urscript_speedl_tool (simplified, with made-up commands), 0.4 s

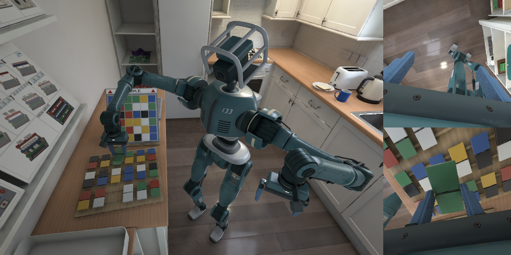R -332 692 654, 0 100 0, -100 0 -4, 46. L 305 580 333, 0 100 0, -91 0 42, 110. Base. Camera 876, 2 62 78, 100 -4 0

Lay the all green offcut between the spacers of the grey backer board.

right: speedl(in_tool([-0.189, 0.008, -0.228, -0.01, 0.00, 0.18]), a=5)
right: rq_move(171)
left: speedl(in_tool([0.000, 0.000, 0.000, 0.00, 0.00, 0.00]), a=5)
left: rq_move(0)
set_base([0.000, 0.000, 0.000])
